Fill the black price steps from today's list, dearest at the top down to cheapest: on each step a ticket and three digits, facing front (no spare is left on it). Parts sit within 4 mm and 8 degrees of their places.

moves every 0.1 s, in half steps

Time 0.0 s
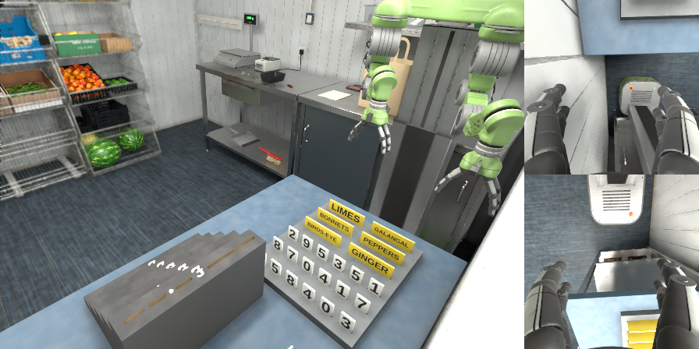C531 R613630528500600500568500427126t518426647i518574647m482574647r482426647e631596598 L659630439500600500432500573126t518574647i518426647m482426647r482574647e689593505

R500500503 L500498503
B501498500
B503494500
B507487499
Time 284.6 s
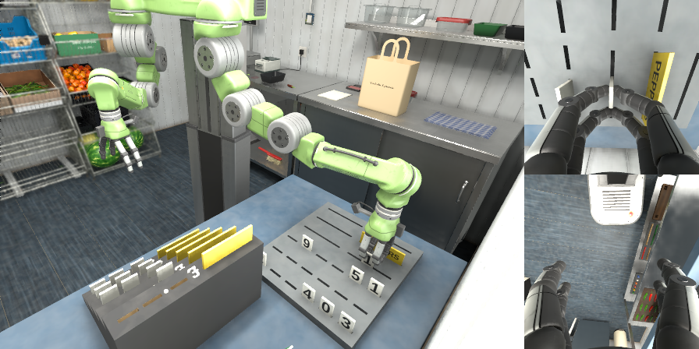C531 R389630478500600500583500445126t518426647i518574647m482574647r482426647e390596549 L585655402500600500570500572000t518507646i518491646m482495645r482505645e525587450

L499484502
L499480502
L498482503
L498482503
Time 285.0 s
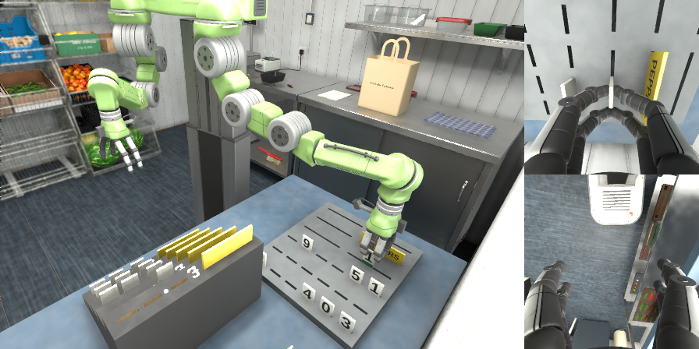C531 R389630478500600500583500445126t518426647i518574647m482574647r482426647e390596549 L585652401500600500570500572000t518507646i518491646m482495645r482505645e525586450

L499480504
L499478502
L499476502
L499484502
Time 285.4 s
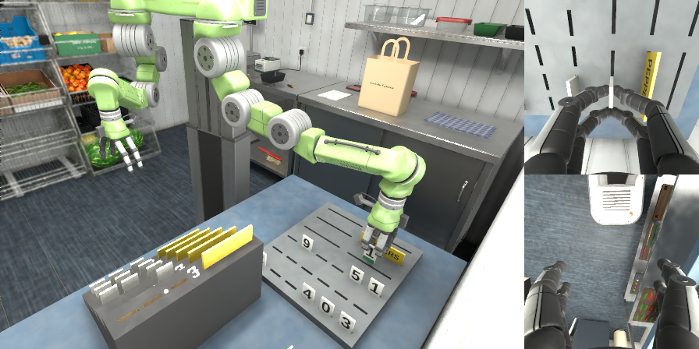C531 R389630478500600500583500445126t518426647i518574647m482574647r482426647e390596549 L585648401500600500570500572000t518507646i518491646m482495645r482505645e525585450

hold
hold
L482478481501506498500
L462460457501512496500
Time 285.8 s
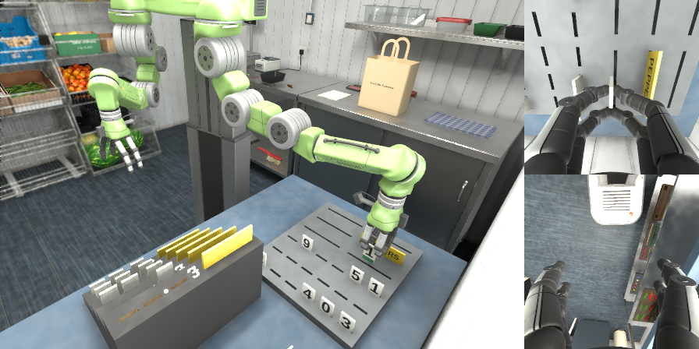C531 R389630478500600500583500445126t518426647i518574647m482574647r482426647e390596549 L583645398501600500572500570000t518507646i518491646m482495645r482505645e524584449

L443450440502518494500
L428452433502524494500
L421452429502528494500
L417454434502530494500
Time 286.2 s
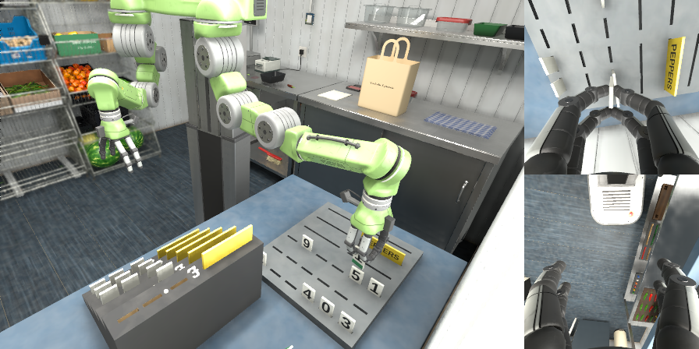C531 R388630477500600500583500445126t518426647i518574647m482574647r482426647e390596550 L568635384506600501583495556000t518507646i518491646m482495645r482505645e516581443

L416454438501530493500
L414456442501532493500e453500475
L410456446501532493500
L407454449499534492500
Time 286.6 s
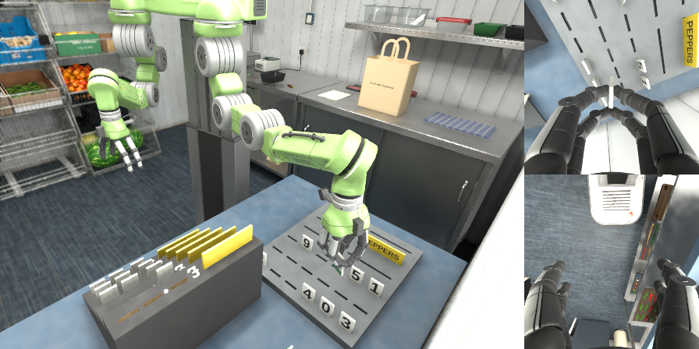C531 R389630477500600500583500445126t518426647i518574647m482574647r482426647e390596549 L550626371512599500593489535000t518507646i518491646m482495645r482505645e506580437

L404456454499534492500
L400458459499534492500
L400458462498534493500
L399460466496536492500
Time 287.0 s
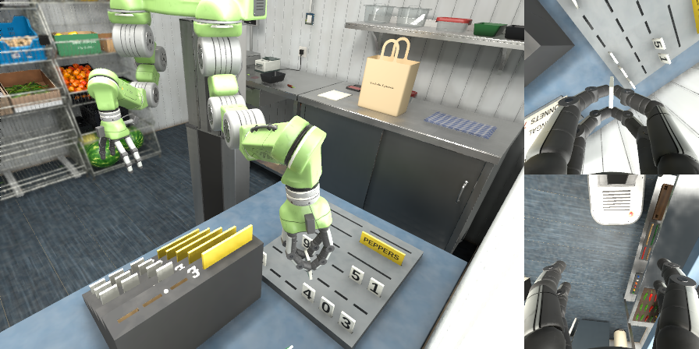C531 R388630477500600500583500445126t518426647i518574647m482574647r482426647e390596550 L529617361518598495598483510000t518507646i518491646m482495645r482505645e494579434

L398462470496536492500
L395464475496536492500
L394464479495534493500
L392464481495534493500
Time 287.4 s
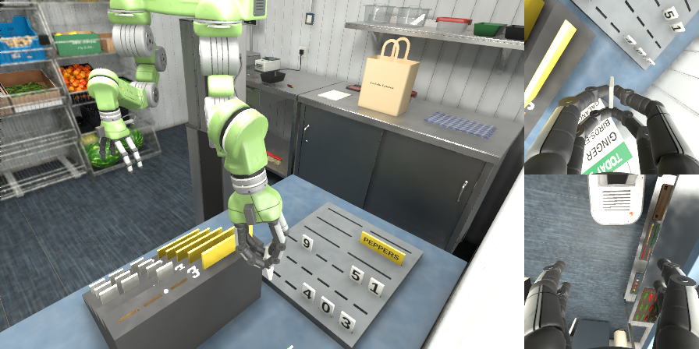C531 R388630477500600500583500445126t518426647i518574647m482574647r482426647e390596550 L506610355522597486596476486000t518507646i518491646m482495645r482505645e483579434

L392466485495534493500
L391470490495536493500
L390474494494534495500
L389478498494534495500
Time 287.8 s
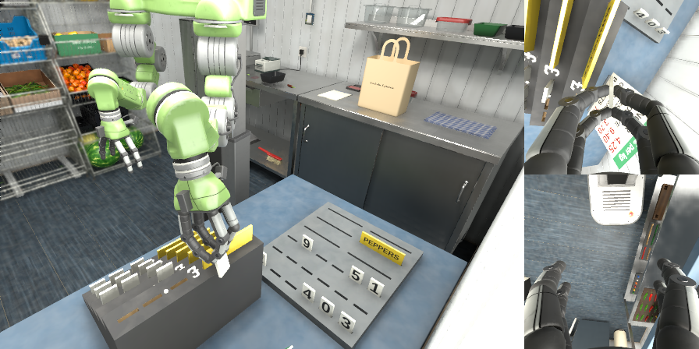C531 R388630477500600500583500445126t518426647i518574647m482574647r482426647e390596549 L483604352522595477588471463000t518507646i518491646m482495645r482505645e472579435

L386480502494532495500e451514507
L385488506494532495500
L387498510492530497500
L390510513494530498500
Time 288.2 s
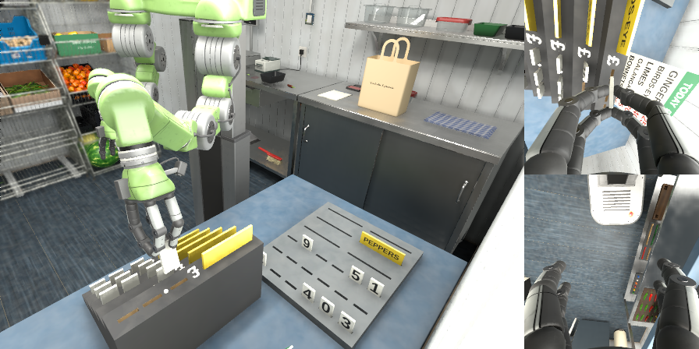C531 R388630477500600500583500445126t518426647i518574647m482574647r482426647e390596549 L459603352519593467576465445000t518507646i518491646m482495645r482505645e462583438

L403530512494528498500
L420546511494524498500
L451554504496518499500
L478550498497514500500
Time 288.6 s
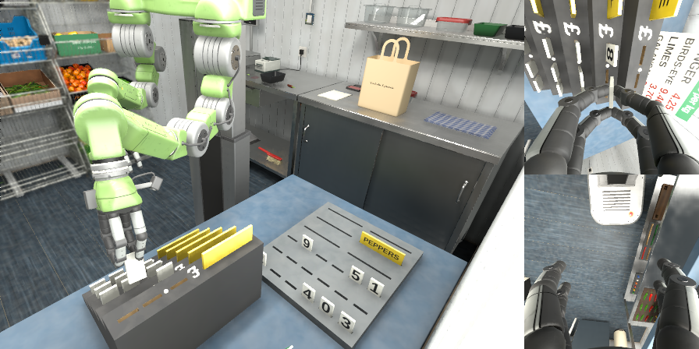C531 R388630478500600500583500445126t518426647i518574647m482574647r482426647e390596550 L444612353515591462566462435000t518507646i518491646m482495645r482505645e456590442

L497540498497508500500
L504528498
L504514501
hold
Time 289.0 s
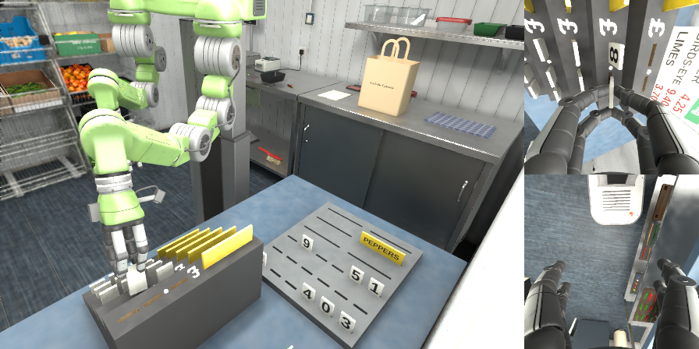C531 R388630478500600500583500445126t518426647i518574647m482574647r482426647e390596550 L444618352514591461564461434000t518507646i518491646m482495645r482505645e457594443

hold
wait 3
L502496501
hold
hold
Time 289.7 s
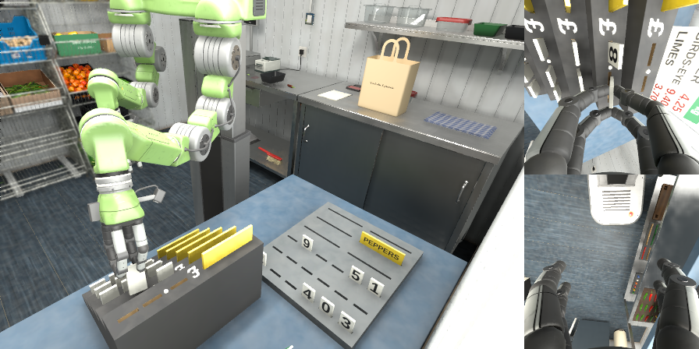C531 R388630478500600500583500445126t518426647i518574647m482574647r482426647e390596550 L445617352514591460564461434000t518507646i518491646m482495645r482505645e457594443

hold
L502506504499502502500
L505514504500502503500
L504512508500502503500
L500506510503500502500
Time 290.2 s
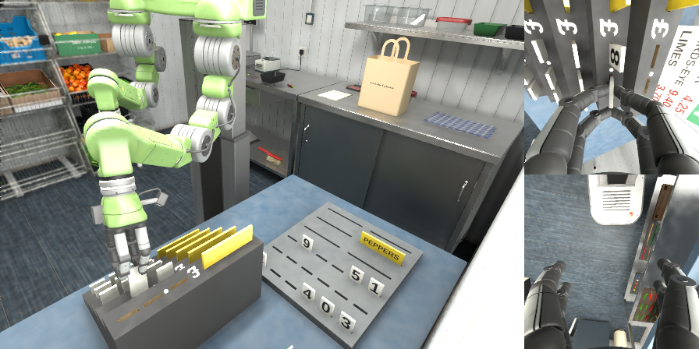C531 R388630478500600500583500445126t518426647i518574647m482574647r482426647e390596550 L445620353512591460564462433000t518507646i518491646m482495645r482505645e458596444

L503502502513498506500
L507498491527496511500
L512502482534496515500
L512506479537498514500
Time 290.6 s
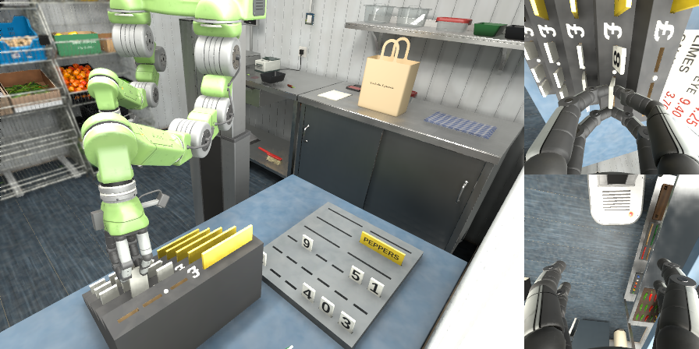C531 R388630478500600500583500445126t518426647i518574647m482574647r482426647e390596549 L446620352506597476568478430000t518507646i518491646m482495645r482505645e459587436

L510512477537498514500
L509514479534498512500
L506510489521498506500
L501500498506500502500
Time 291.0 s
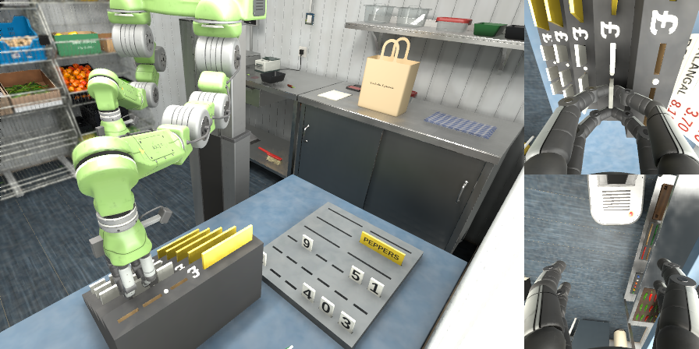C531 R389630477500600500583500445126t518426647i518574647m482574647r482426647e390596550 L448623347499600499570500428000t518507646i518491646m482495645r482505645e461574423

hold
hold
hold
hold
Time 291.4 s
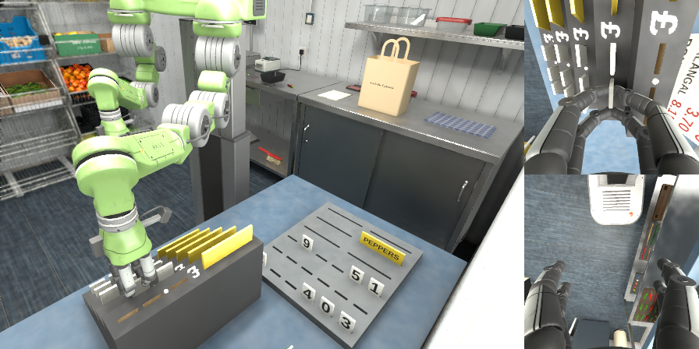C531 R388630478500600500583500445126t518426647i518574647m482574647r482426647e390596550 L448623348499600499569500428000t518507646i518491646m482495645r482505645e461574423

Lt500491496i500514494m500512494r500488494
Lt500501500i500501500m500501500r500499500
L499498504i500499500m500499500r500501500
Lt500501500i500498500m500499500r500501500
